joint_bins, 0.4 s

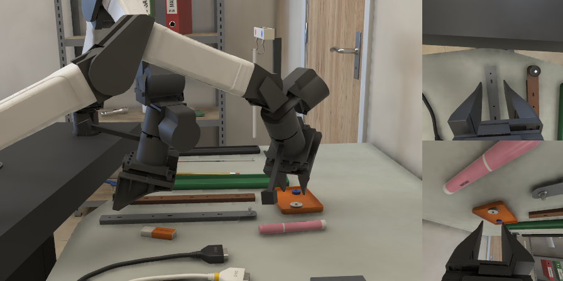R joints 31 66 47 31 65 -30, 565 61 51, 24 64 -73, -93 36 1, 38. L joints 48 40 96 53 78 56, 235 -4 43, -25 -3 -97, -15 99 1, 44. Camera 528 -862 382, -13 96 -25, 99 13 -2

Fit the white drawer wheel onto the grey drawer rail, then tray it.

129 133 127 119 129 132 119 128 132 128 124 127 128 150
